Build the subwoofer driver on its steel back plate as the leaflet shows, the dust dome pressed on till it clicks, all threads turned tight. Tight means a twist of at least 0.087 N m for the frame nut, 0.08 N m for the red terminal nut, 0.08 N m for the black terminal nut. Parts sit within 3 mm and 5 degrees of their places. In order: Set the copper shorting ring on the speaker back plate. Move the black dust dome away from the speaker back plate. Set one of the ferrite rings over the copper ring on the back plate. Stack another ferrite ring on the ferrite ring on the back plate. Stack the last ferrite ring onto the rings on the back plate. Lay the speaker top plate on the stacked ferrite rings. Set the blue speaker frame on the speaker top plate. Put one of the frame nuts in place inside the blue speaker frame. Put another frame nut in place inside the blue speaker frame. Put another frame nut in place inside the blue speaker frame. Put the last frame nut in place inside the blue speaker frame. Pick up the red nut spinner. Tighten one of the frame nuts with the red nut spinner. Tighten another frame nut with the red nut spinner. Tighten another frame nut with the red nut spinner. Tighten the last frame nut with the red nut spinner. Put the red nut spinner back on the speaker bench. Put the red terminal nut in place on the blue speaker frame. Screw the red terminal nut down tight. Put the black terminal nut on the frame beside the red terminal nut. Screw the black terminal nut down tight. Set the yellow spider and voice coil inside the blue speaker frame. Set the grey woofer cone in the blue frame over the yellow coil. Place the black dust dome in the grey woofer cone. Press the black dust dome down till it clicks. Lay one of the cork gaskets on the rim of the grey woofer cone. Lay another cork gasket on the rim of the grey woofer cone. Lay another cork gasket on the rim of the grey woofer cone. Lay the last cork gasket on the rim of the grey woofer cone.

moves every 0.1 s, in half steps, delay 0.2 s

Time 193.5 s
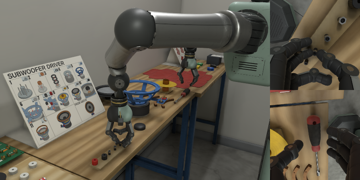C519 R579618623500600499588500452044t500468645i523530647m500530647r477530646e647519633 L489631466504600501400504496005t500512644i523485647m500489647r477520608e501522404

L501498497
hold
hold
L502492499
L502482499
L502460506
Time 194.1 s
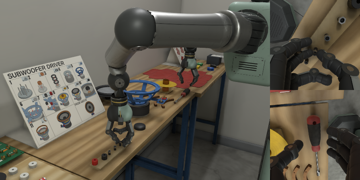C519 R579618623500600499588500452044t500468645i523530647m500530647r477530646e647519633 L489630466504600501400504496005t500512644i523485647m500489647r477520608e501521403

L503440516501498502500
L508426542499496503500
L510420568498494501500e479456556
L513426588500492500500e476446578
L516434598500490500500e478440592
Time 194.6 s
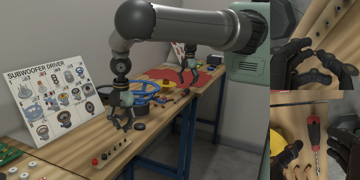C519 R579617623500600499588500452044t500468645i523530647m500530647r477530646e647519633 L491613475503600501400503494005t500512644i523485647m500489647r477520608e500514408

L517444602499490503500e481450599
L517450606501490502500e486460604
L517456608500490500500e496454607
L518458610501488502500e504458611
L519466612501488502500e507476607
